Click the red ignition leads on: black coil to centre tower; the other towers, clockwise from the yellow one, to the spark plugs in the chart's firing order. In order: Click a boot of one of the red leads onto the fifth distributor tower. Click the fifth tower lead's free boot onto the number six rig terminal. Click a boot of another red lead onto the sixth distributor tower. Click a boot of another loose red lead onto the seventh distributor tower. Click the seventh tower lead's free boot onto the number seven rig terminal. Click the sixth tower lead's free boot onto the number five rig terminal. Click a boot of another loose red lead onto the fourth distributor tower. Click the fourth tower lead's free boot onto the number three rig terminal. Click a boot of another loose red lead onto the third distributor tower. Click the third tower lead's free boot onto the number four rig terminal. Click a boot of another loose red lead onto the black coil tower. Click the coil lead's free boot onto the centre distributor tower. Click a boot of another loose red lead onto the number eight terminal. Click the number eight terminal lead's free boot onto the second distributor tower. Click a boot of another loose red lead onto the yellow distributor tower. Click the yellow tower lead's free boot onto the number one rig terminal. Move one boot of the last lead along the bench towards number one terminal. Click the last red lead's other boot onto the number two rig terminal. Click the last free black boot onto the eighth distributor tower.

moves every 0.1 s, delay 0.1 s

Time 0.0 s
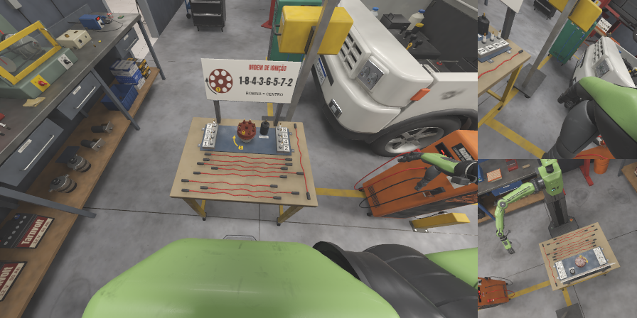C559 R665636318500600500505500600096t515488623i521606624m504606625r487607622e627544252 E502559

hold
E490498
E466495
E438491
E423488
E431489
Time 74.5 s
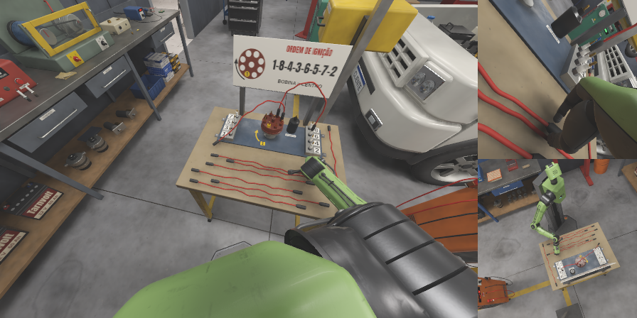C556 R588668346533594490529500596009t514530624i516565625m506545572r490540565e596611260 E482556

R502479499501496495500i500499500m500499501
R503476498501496494500t499501500
R506479498499499494500m500499501
R512486497496504493500m500500501
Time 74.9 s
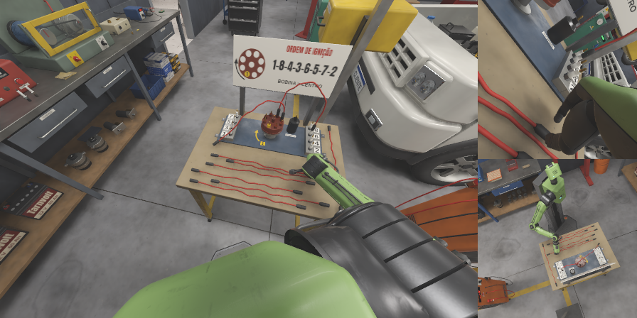C556 R589661346539592493524497597010t516529624i515565625m506544573r490540566e600607261 E482556

R512493497496506494500m500500501
R507497499
R502499500499501499500
hold
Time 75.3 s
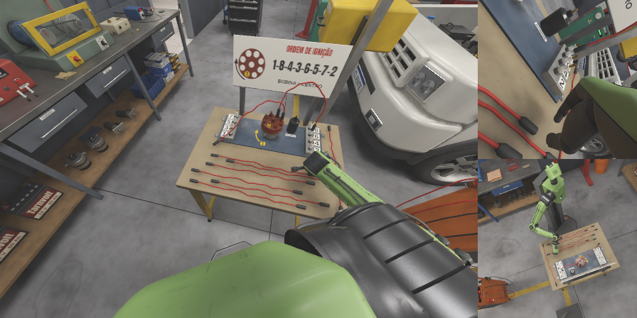C556 R593657344545589487529499596009t515529624i515565625m506544574r490540566e601605263 E482556

hold
R494508501501496502500t500498500i500502500
R489516502501492504500
R488519501501492505500
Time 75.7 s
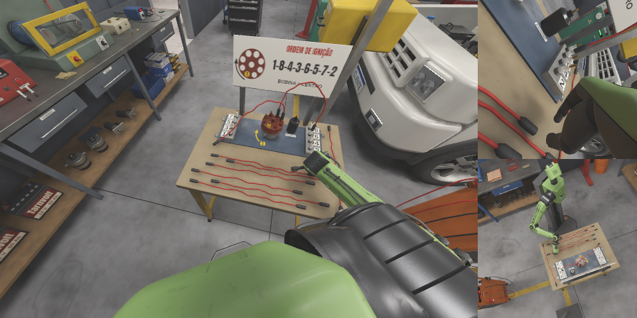C556 R592658345544589488527500596010t515529624i515565625m506544574r490540566e601606262 E482556

R489516501501494505500
R493514500501496504500
R497514500501498503500
R500512500500500502500
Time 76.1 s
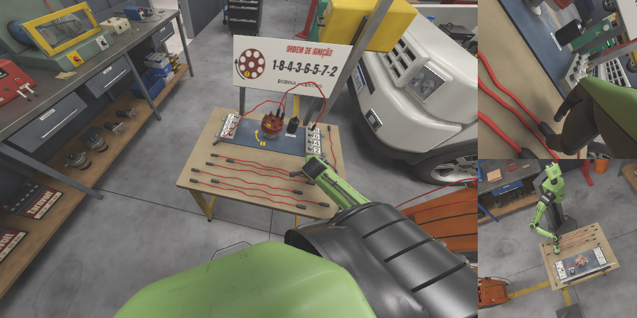C556 R588664346540591493518500598012t515528624i515566625m506544574r490540566e599609260 E482556

R500509500500500502500
R500505500
hold
hold
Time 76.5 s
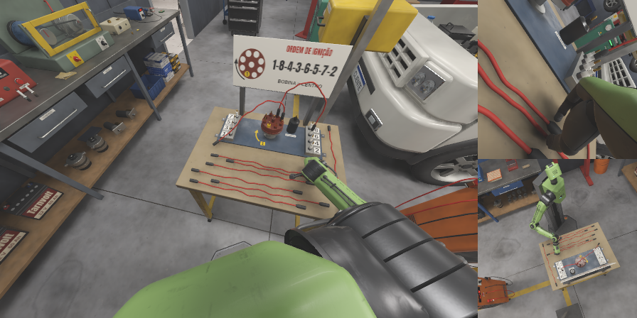C556 R587669346537593494517500599012t514528624i515566625m506544574r490540566e598610259 E482556

Rt501503501i500497500
Ri500496500
Rt501504500i500496500
Rt501506500i500495500
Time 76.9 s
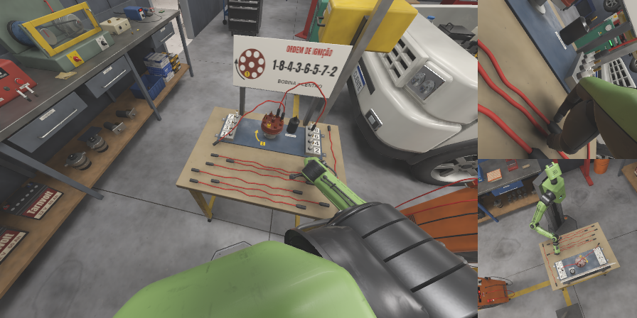C556 R587669346537593494517500599010t514529625i515564625m506544574r490540566e598610259 E482556

Ri500495500
Rt502505500i501495500
Rt502502499i500498499
Rt503512497i502489497m500500498r500500499
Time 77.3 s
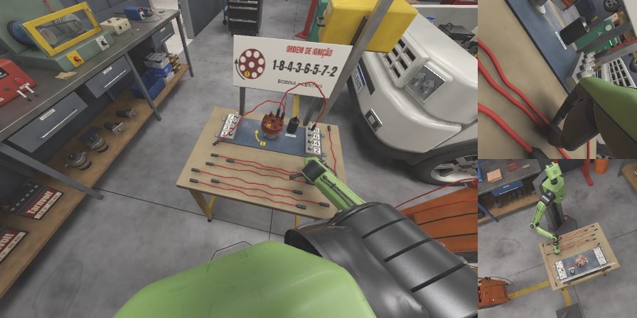C555 R587669346537593494517500599005t513532625i516560626m506544574r490540566e598610259 E482556

Rt504520493i503481493m500500497r500500497
Rt504525491i504477491m500500497
Ri504478490m500500497r500500497
Rm500500497r500500497
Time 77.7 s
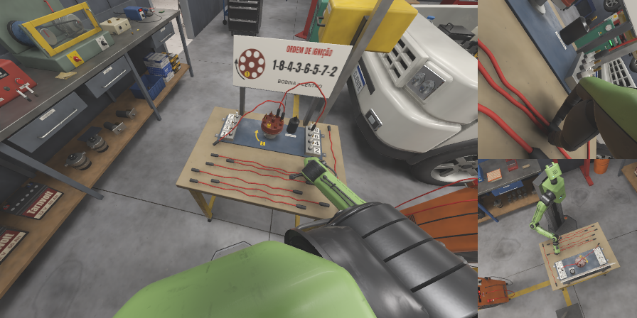C556 R587669346537593494517500598003t513533624i516557625m506544572r490540564e598610259 E482556

Rm500500497r500500497
Rm500500497r500500497
hold
R500500500t505525491m500500497r500501497
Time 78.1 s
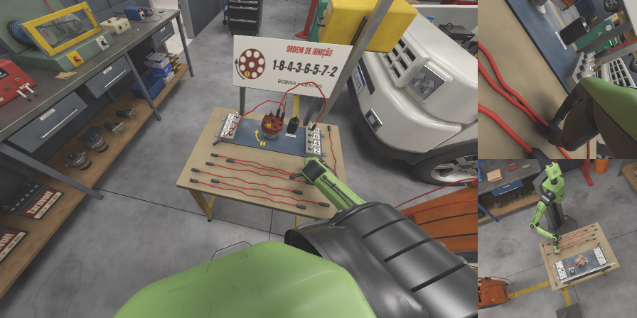C556 R587669346537593494517500598002t513533624i517557625m506544568r490540560e598610259 E482556

hold
Rm500500497
Rr500501499
R500500500
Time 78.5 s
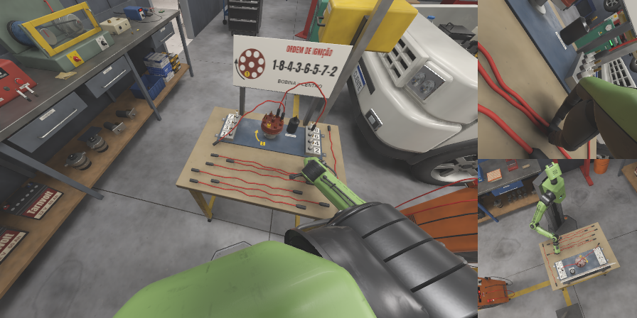C556 R587669346537593494517500598002t512533624i517557625m506544565r490541557e598610259 E482556

Rm500501499r500501499
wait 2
Rr500501499
Rt505522492i503482492m500500501r500500501
R501500500t504510497i501494497m500500502r500499505
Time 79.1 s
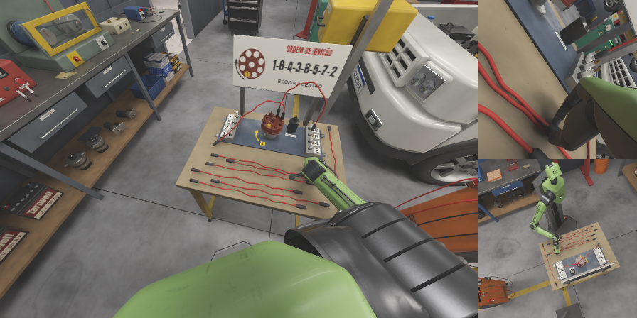C556 R587669346537593494517500598003t512533624i517557625m506545563r490543556e598610259 E482556

R502500500t503498500i499506500m500500507r500498508
Rt502494500i497509500m500497509r500500507
Rt502493500i498509500m500499508r500499505
Rt502493500i498505500m500499504r500499503
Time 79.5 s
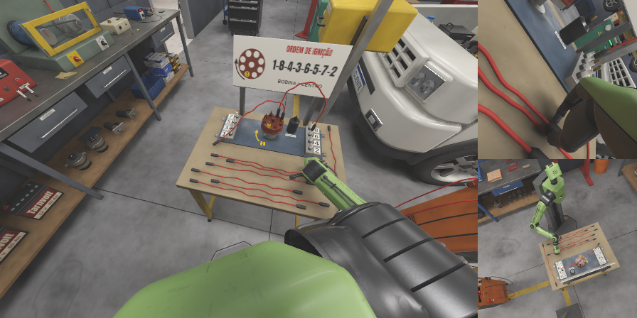C556 R587669346537593494517500598007t514531624i517564625m506543571r490541564e598609259 E482556

Rt502494500i499501500m500501502
Rt502498500i499501500
Rt501503501i500496500
Rt500503501
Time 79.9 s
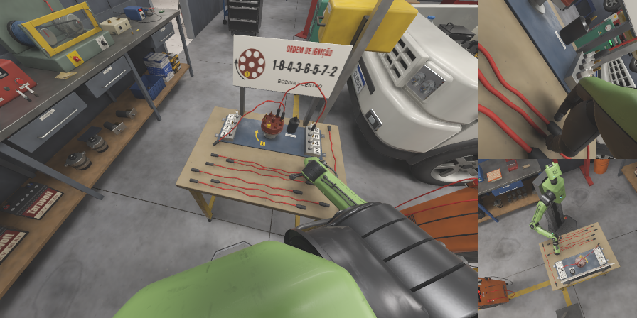C556 R588669346537593494517500598014t515527624i515567625m507544574r490540566e598609259 E482556

Rt500504500i500496500
Rt500505500i500496500
Rt501505500i500496500
Rt501504500i501496500
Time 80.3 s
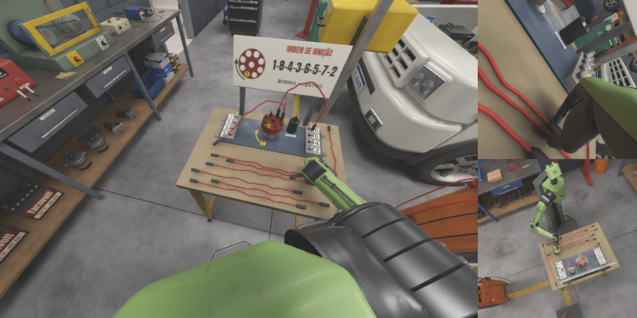C556 R587669345537593494517500598007t514531624i515562625m507544574r490540566e598610259 E482556

Rt501505500i501495500
Rt501501500i500499500
Rt502510497i501491497m500500499r500500499
Rt503520493i503482493m500500497r500500497
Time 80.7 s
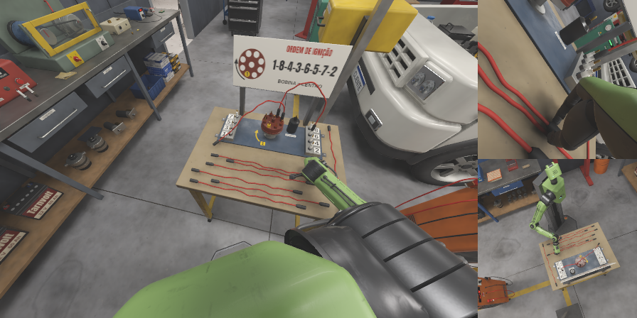C556 R587669346537593494517500598004t514532625i516560626m507544574r490540566e598610259 E482556

Rt503525490i504477490
Rt503524491m500500497r500500497
Rm500500497r500500497
Rm500500497r500500497
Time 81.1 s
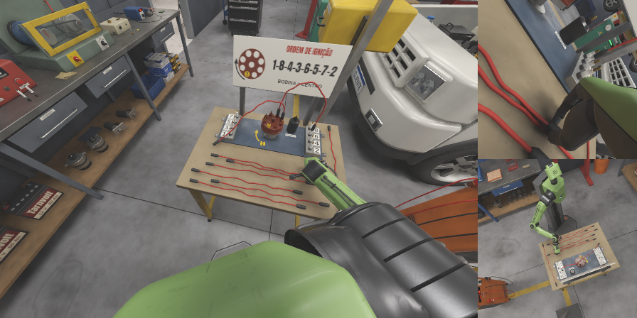C556 R587669346537593494517500598002t514534624i518558625m507544571r490540562e598610259 E482556

Rm500500497r500500497
Rm500500497r500501497
hold
R500493500501498499500m500500497r500501498
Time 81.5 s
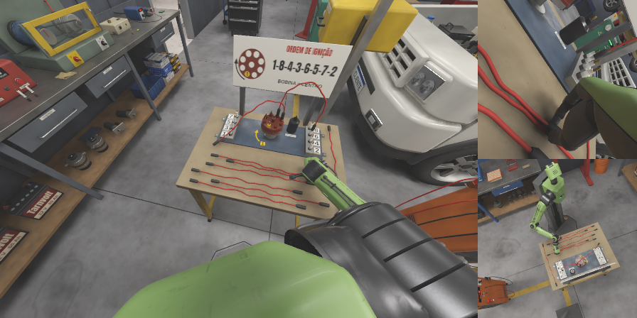C556 R587669346537593494517500598002t514534624i518558625m507544567r490541558e598610259 E482556

R499481500502496497500
R496474506505497499500m500500497r500501498
R491474515510500504500
R488479522513503510500
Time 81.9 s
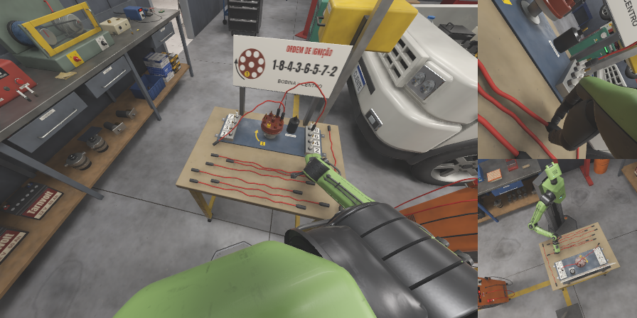C556 R586661347538592500514494599001t513535624i518558625m507544564r490542556e601606259 E482556

R487484525514505514500
R487488526513507516500
R487488527513507517500
R486487527513507518500
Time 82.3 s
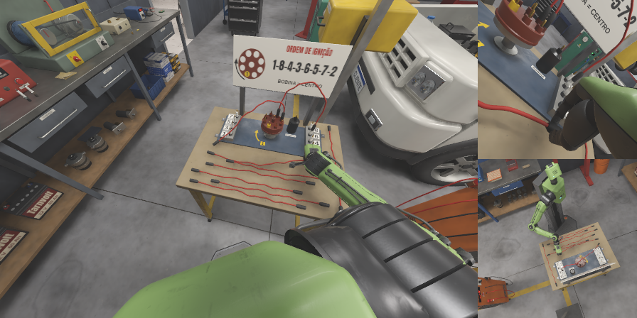C556 R581655357523596514523481595001t512535624i518558625m507544563r490542556e602604262 E482556

R487486528513507519500
R487484528514508520500
R487482528514507521500
R486480529514507523500
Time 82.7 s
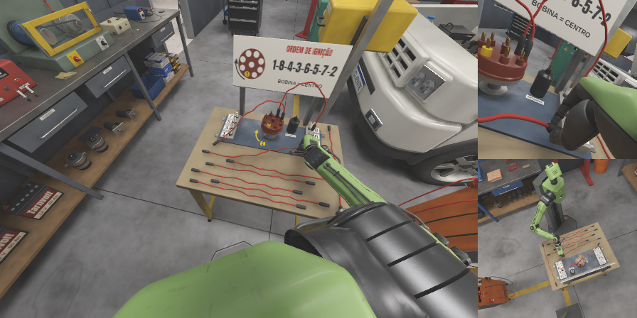C556 R574649371496594534542471586001t512535624i518558625m507544563r490542556e600606266 E482556

R487479529513507524500
R487477528513506524500
R487475528513506525500t507523491m500501499r499501500
R488473527513505526500
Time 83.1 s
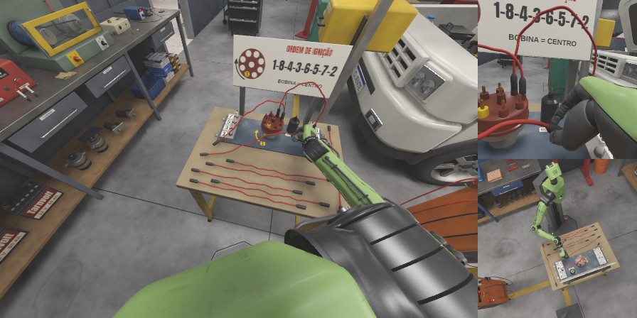C556 R567639383470579553559472576001t511535624i518558625m507544563r490542556e598607270 E482556

R489471526512504527500
R489472524511504527500
R490473523510503526500
R491482520508503523500
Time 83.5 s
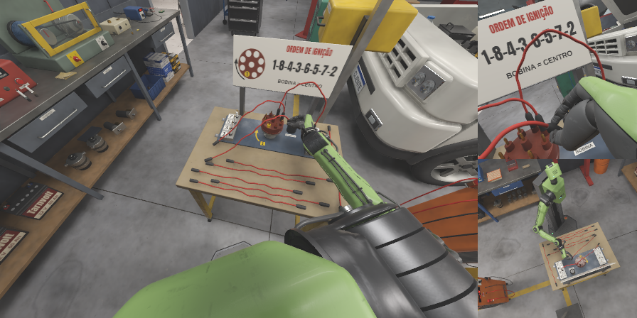C556 R561627394448553567572486567001t512535624i518558625m507545562r489543556e594609275 E482556

R492494517504504520500
R492505513501504515500
R493511509499504510500
R495511505498503506500
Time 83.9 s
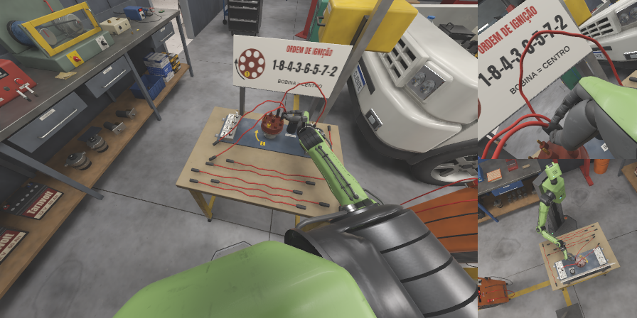C556 R558625401440534572577502563001t512535624i518558625m507545562r489543556e588612279 E482556

hold
hold
R500500500
Rt508523491
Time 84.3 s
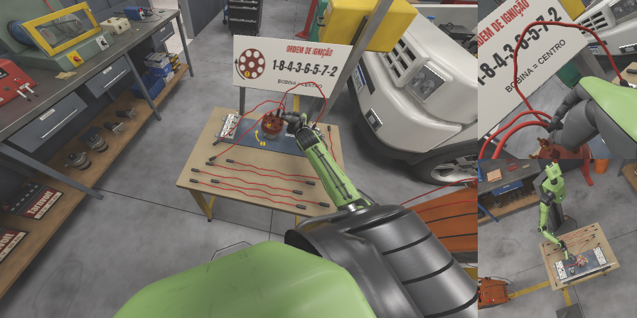C556 R557627402440533573579506562001t512535624i518558625m507545562r489543556e585614280 E482556

hold
hold
hold
hold
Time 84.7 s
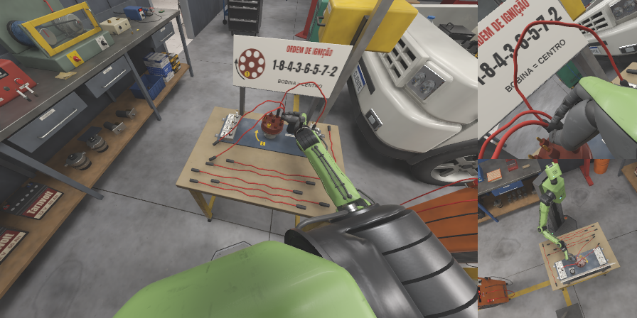C556 R557627402440533573579505562001t512535624i518558625m507545562r489543556e585615280 E482556

hold
R500500500498503502500
R500501500495505504500
R499502500494506504500
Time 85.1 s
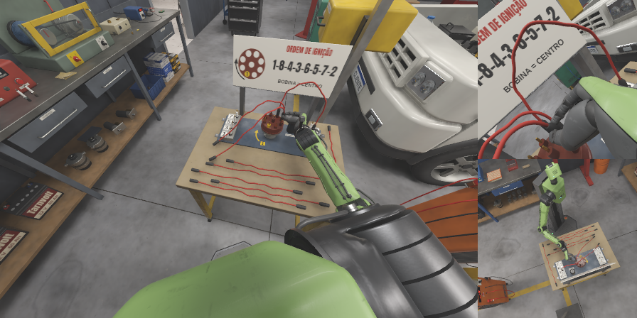C556 R557627402442534574580508559001t512535624i518558625m507545562r489543556e584615280 E482556

R498502500494507504500
R498502499494507505500
R498502498495506504500
R499502499497504503500
